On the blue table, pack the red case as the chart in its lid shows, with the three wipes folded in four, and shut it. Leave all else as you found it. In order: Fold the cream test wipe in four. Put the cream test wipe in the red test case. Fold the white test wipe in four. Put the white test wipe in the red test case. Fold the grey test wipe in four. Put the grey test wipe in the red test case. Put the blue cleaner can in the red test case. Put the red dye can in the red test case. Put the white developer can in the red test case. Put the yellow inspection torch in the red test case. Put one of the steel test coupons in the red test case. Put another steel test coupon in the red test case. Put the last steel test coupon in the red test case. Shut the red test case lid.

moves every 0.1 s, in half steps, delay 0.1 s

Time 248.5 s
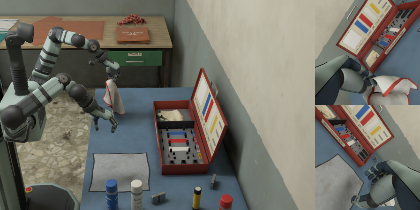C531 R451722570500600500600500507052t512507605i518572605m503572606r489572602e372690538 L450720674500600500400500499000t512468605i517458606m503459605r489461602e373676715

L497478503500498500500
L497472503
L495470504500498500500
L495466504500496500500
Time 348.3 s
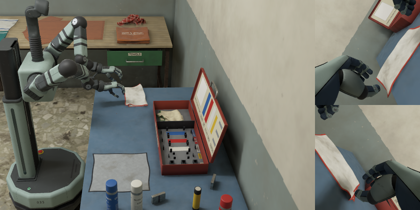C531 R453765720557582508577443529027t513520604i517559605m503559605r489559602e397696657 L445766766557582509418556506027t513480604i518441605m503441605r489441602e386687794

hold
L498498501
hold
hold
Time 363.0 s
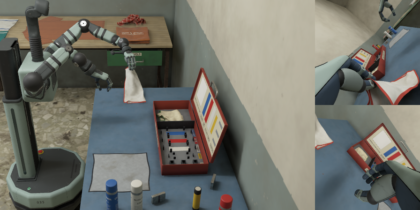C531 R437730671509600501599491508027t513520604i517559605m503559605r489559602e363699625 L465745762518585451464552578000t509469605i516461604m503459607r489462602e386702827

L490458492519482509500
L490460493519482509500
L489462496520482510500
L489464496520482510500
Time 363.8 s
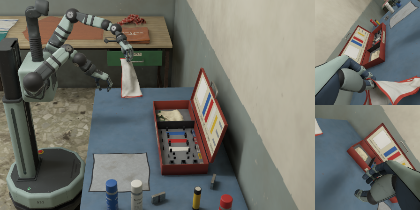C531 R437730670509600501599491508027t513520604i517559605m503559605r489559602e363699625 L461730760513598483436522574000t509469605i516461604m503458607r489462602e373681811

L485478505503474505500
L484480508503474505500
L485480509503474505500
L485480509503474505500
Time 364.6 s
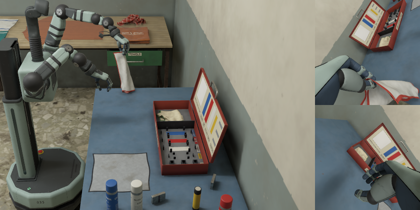C531 R437730670509600501599491508027t513520604i517559605m503559605r489559602e363699625 L455721763509599492411512545000t509469605i516461604m503458607r489462602e360672802

L482486517503476505500
L482488517504478505500
L482488517504480505500e486494493
L482490517503480505500e493498508
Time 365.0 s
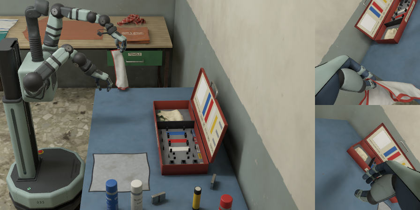C531 R437730670509600501599491508027t513520604i517559605m503559605r489559602e363699625 L451719767506600496404507529000t509469605i516461604m503458607r489462602e355670798

L482492519502480504500e495502513
L482492519502480504500e497502512
L482492517502482504500e500500509
L483494516502482504500e502500508
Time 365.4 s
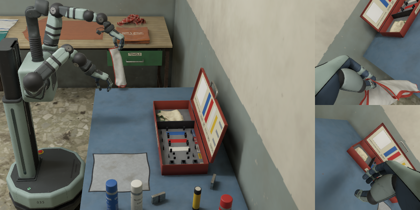C531 R437730670509600501599491508027t513520604i517559605m503559605r489559602e363699625 L448717771503600498401504514000t509469605i516461604m503458607r489462602e353670800

L483496516502484504500e503502505
L483496516502484504500e502502504
L485496516502486504500e501500502
L489498510501492502500
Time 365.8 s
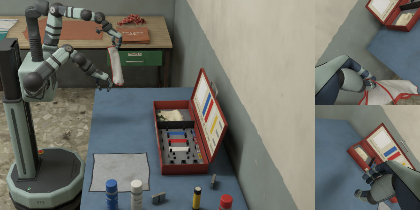C531 R437730670509600501599491508027t513520604i517559605m503559605r489559602e363699625 L445716774501600500400501501000t509469605i516461604m503458607r489462602e353670802

hold
hold
hold
hold
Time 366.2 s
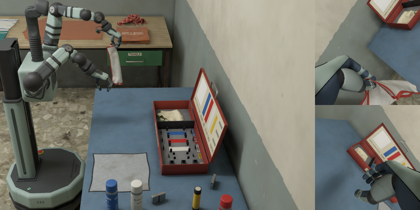C531 R437730670509600501599491508027t513520604i517559605m503559605r489559602e363699625 L444716775500600500400500499000t509469605i516461604m503458607r489462602e352670802

L499498503
hold
L499500503
hold
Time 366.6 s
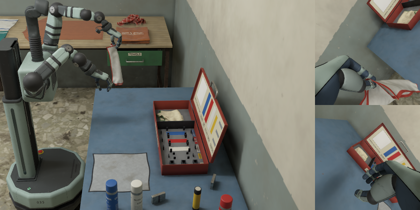C531 R437730670509600501599491508027t513520604i517559605m503559605r489559602e363699625 L444716775500600500400500499000t509469605i516461604m503458607r489462602e353670802

hold
hold
hold
hold
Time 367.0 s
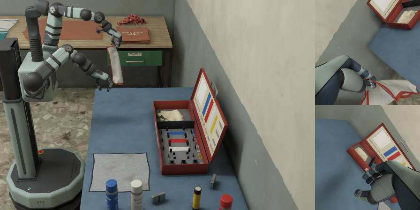C531 R437730670509600501599491508027t513520604i517559605m503559605r489559602e363699625 L444716775500600500400500499000t509469605i516461604m503458607r489462602e353670802

hold
hold
hold
hold
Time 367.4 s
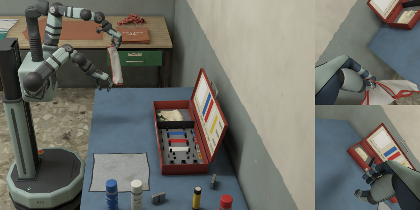C531 R437730670509600501599491508027t513520604i517559605m503559605r489559602e363699625 L444716775500600500400500499000t509469605i516461604m503458607r489462602e353670802

hold
hold
hold
hold
B500495500
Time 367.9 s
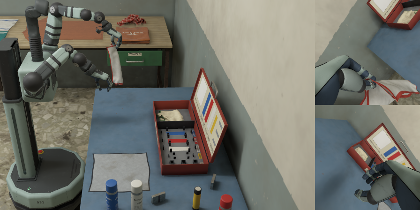C531 R437730670509600501599491508027t513520604i517559605m503559605r489559602e363699625 L444716775500600500400500499000t509469605i516461604m503458607r489462602e353670802

B501486500
B503475500
B504466500
B505457500
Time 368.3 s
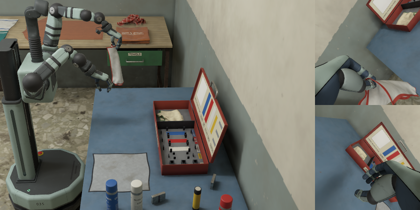C531 R438729666509600501599491508027t513520604i517559605m503559605r489559602e364699620 L445716770500600499400500499000t509469605i516461604m503458607r489462602e354670797

B505450500
B506445500
B506442500
L498498501 B506440500
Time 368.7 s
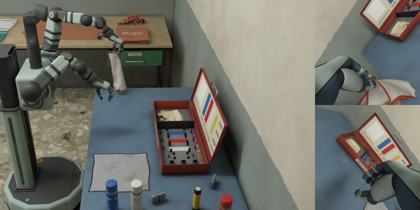C531 R443730644509600501599491508027t513520604i517559605m503559605r489559602e369699598 L449716748500600500400500499000t509469605i516461604m503458607r489462602e358670775

B506441500
B506443500
B506446500
B505452501
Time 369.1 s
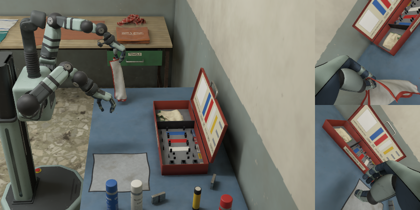C531 R447730617509600502599491508027t513520604i517559605m503559605r489559602e373699573 L454716722500600500400500499000t509469605i516461604m503458607r489462602e363670749

B504460501
B503468500
B503478500
B502489500
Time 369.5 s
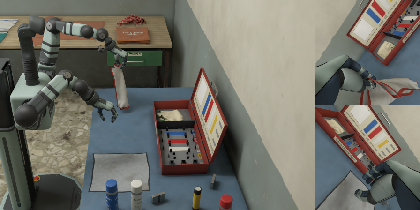C531 R451730599509600502599491508027t513520604i517559605m503559605r489559602e377699554 L458716703500600500400500499000t509469605i516461604m503458607r489462602e366670731

B504495500
B512493500
B525487500
B537480499
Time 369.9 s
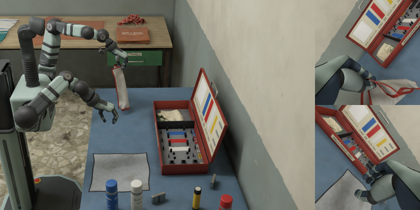C531 R453729597509600501599491509027t513520604i517559605m503559605r489559602e380699551 L459716701501600500400501499000t509469605i516461604m503458607r489462602e369670728

B546475499
B549473499
B547474500
B542477500
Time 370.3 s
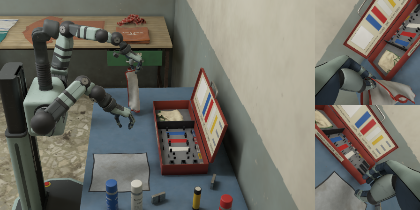C531 R474730586508600502599492508027t513520604i517559605m503559605r489559602e399699542 L481716691500600500400500499000t509469605i516461604m503458607r489462602e389670718

B532483500
B520489500
hold
hold
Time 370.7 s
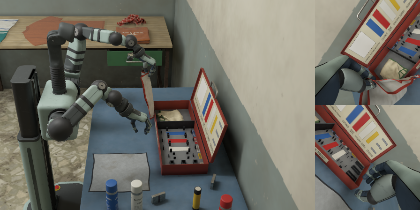C531 R489730579508600502599492508027t513520604i517559605m503559605r489559602e414699535 L496716684500600500400500499000t509469605i516461604m503458607r489462602e403670712

hold
hold
hold
hold
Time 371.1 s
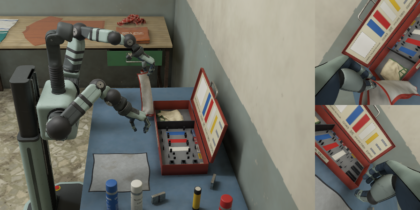C531 R488729580509600501599491508027t513520604i517559605m503559605r489559602e414699535 L495716685501600500400501499000t509469605i516461604m503458607r489462602e404670712

hold
hold
hold
hold
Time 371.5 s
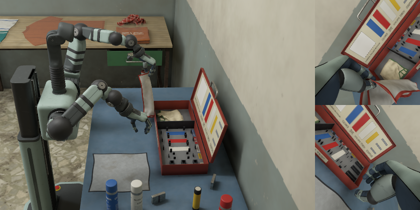C531 R489730580509600501599491508027t513520604i517559605m503559605r489559602e415699535 L495716684500600500400500499000t509469605i516461604m503458607r489462602e404670712

hold
hold
hold
hold
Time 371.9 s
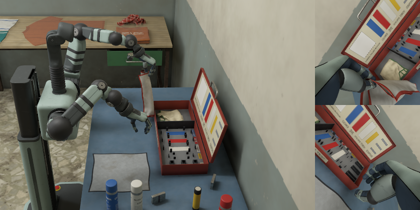C531 R489730580509600501599491508027t513520604i517559605m503559605r489559602e415699535 L496716684500600500400500499000t509469605i516461604m503458607r489462602e404670712

hold
hold
hold
hold
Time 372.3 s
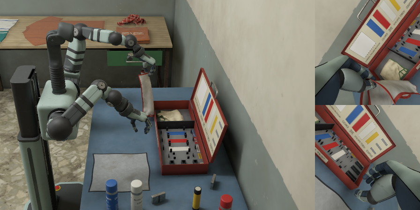C531 R489730580509600501599491508027t513520604i517559605m503559605r489559602e415699535 L496716684500600500400500499000t509469605i516461604m503458607r489462602e404670712

hold
hold
hold
hold
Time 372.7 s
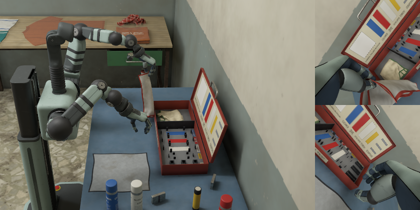C531 R489730580509600501599491508027t513520604i517559605m503559605r489559602e415699535 L496716684500600500400500499000t509469605i516461604m503458607r489462602e404670712

hold
hold
hold
hold
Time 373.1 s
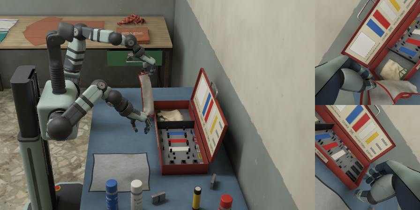C531 R489730580509600501599491508027t513520604i517559605m503559605r489559602e415699535 L496716684500600500400500499000t509469605i516461604m503458607r489462602e404670712

L504504500500498500500
L513510499500496500500
L517514499500496500500
L517514499500494500500
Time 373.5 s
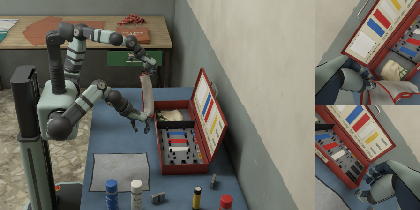C531 R489730580509600501599491508027t513520604i517559605m503559605r489559602e415699535 L497717684500600500400500498000t509469605i516461604m503458607r489462602e406670711

L517514499500494500500
L517514499499494498500
L520514500499494498500
L522516501500494500500
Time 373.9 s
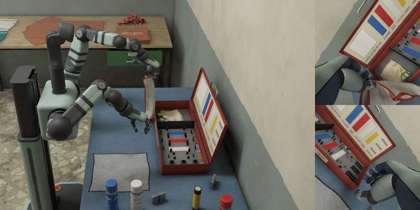C531 R489730580509600501599491508027t513520604i517559605m503559605r489559602e415699535 L501720683500600500400500494000t509469605i516461604m503458607r489462602e410671709

L522518501500494500500
L522520501500494500500
L522520501500494500500
L523520502
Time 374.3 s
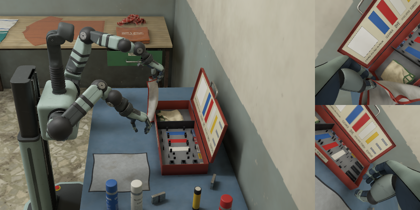C531 R489730580509600501599491508027t513520604i517559605m503559605r489559602e415699535 L507725683500600500401500489000t509469605i516461604m503458607r489462602e415673706

L524522504499498498500
L524522504499498498500
L523522502500498500500
L525524502500498500500
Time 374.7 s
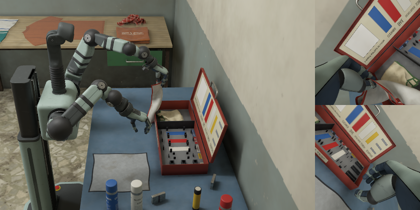C531 R489730580509600501599491508027t513520604i517559605m503559605r489559602e415699535 L513730683500600500401500487000t509469605i516461604m503458607r489462602e421675705

R498500501 L525524502
L523526502
L521526503
L521526503
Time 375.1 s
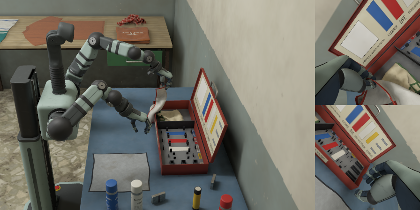C531 R489730580509600501599491508027t513520604i517559605m503559605r489559602e415699535 L519735683500600500401500486000t509469605i516461604m503458607r489462602e426678703

L521526503
L520528504500498500500
L521524503
L521522503
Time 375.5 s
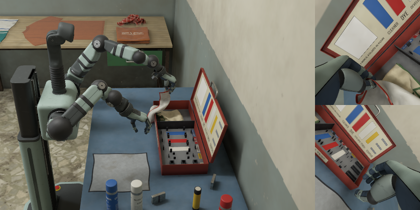C531 R489730580509600501599491508027t513520604i517559605m503559605r489559602e415699535 L524742684500600500401500485000t509469605i516461604m503458607r489462602e432682702

L521522503
L522520505
L522518505
L521518503
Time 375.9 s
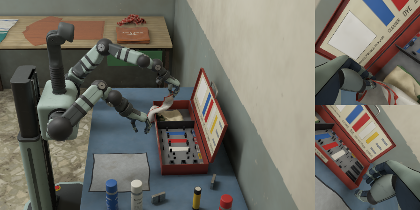C531 R489730580509600501599491508027t513520604i517559605m503559605r489559602e415699535 L529747684500600500401500485000t509469605i516461604m503458607r489462602e437686701

L519516502
L519514502
L520512504
L518512505
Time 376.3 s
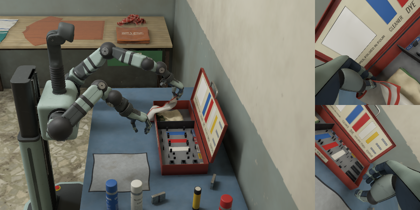C531 R489730580509600501599491508027t513520604i517559605m503559605r489559602e415699535 L534751684500600500401500485000t509469605i516461604m503458607r489462602e441690699

L515512504
L512508503
L507504501
hold
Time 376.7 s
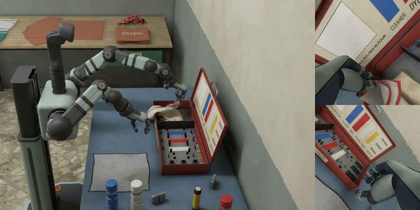C531 R489730580509600501599491508027t513520604i517559605m503559605r489559602e415699535 L538753685500600500401500485000t509469605i516461604m503458607r489462602e444694698

hold
hold
hold
L496490502499500498500
L495480503500500496500
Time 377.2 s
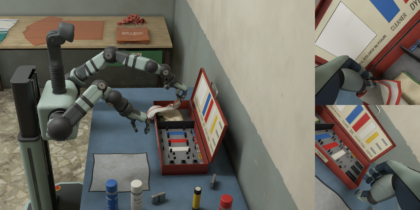C531 R489730580509600501599491508027t513520604i517559605m503559605r489559602e415699535 L539753685500600500401500485000t509469605i516461604m503458607r489462602e445694698

L495474503499500494500
L494470501499500494500
L494470501502500495500
L494468501502500495500
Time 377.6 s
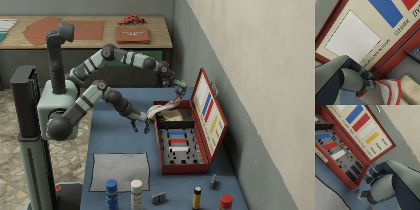C531 R489730580509600501599491508027t513520604i517559605m503559605r489559602e415699535 L538748685504600500401504485000t509469605i516461604m503458607r489462602e442692698

L494468501501500493500
L492464502500500491500
L490462502500500491500
L490462502501500493500
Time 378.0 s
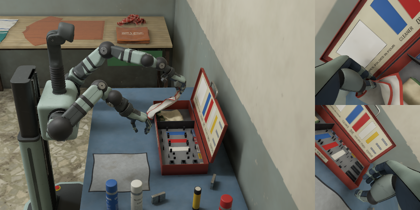C531 R489730580509600501599491508027t513520604i517559605m503559605r489559602e415699535 L538740685510599501402510485000t509469605i516461604m503458607r489462602e439688698

L492462502501500493500
L491460500500500491500
L489460501500500491500
L487460501500500491500
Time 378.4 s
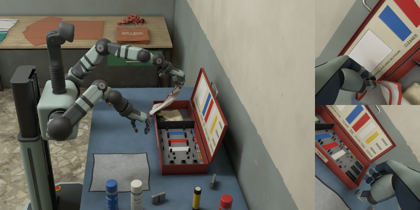C531 R489730580509600501599491508027t513520604i517559605m503559605r489559602e415699535 L536732684516599502402516485000t509469605i516461604m503458607r489462602e435685699

L486460502500500491500
L486462502501500493500
L487462501503500492500
L489462501502500490500
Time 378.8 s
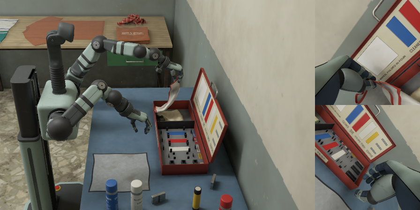C531 R489730580509600501599491508027t513520604i517559605m503559605r489559602e415699535 L534723684522597503404522486000t509469605i516461604m503458607r489462602e431681699

L489464501500500491500
L489466501501500493500
L492466502501500493500
L492468502501500493500
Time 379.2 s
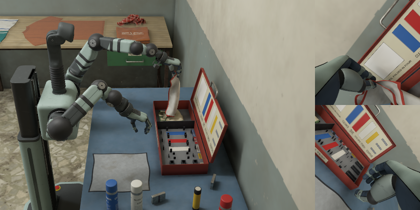C531 R489730580509600501599491508027t513520604i517559605m503559605r489559602e415699535 L533716684528596504405529486000t509469605i516461604m503458607r489462602e427678699

L492470502
L494472501500500496500
L495474503499500494500
L495476503500500496500
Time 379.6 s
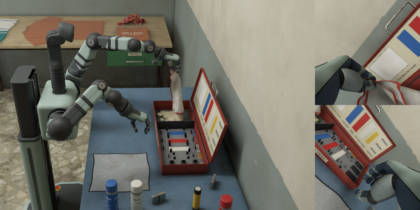C531 R489730580509600501599491508027t513520604i517559605m503559605r489559602e415699535 L532709684532594505407533486000t509469605i516461604m503458607r489462602e424677698

L495486503501500497500
hold
hold
hold
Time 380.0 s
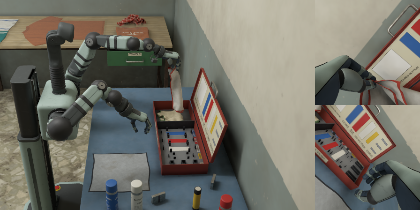C531 R489730580509600501599491508027t513520604i517559605m503559605r489559602e415699535 L531707684534594505407534486000t509469605i516461604m503458607r489462602e423676698

hold
hold
hold
hold
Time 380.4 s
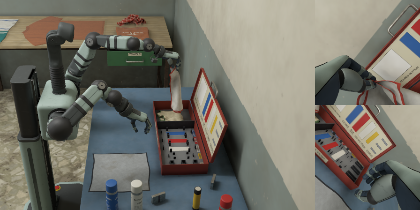C531 R489730580509600501599491508027t513520604i517559605m503559605r489559602e415699535 L531707684534594505407534486000t509469605i516461604m503458607r489462602e423676698

hold
hold
hold
hold
